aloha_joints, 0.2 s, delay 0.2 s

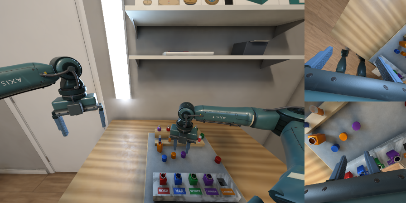R joints 97 71 -100 118 -90 86 -89, 387 -314 133, 0 -1 -100, -69 -72 1, 44. L joints 110 19 -91 78 -72 99 -119, 491 62 305, 0 0 -100, 0 -100 0, 110. Torso joints 428. Base. Camera 113 -38 542, 84 -37 -40, -41 -91 0
[1.929, 0.328, -1.589, 1.367, -1.257, 1.733, -2.081, 1.00, 1.685, 1.244, -1.745, 2.065, -1.576, 1.503, -1.559, 0.40, 0.428, 0.000, 0.000, 0.000]

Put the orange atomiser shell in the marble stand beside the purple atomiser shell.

[1.929, 0.328, -1.588, 1.366, -1.256, 1.734, -2.081, 1.00, 1.641, 0.967, -1.711, 1.737, -1.553, 1.484, -1.419, 0.40, 0.428, 0.000, 0.000, 0.000]
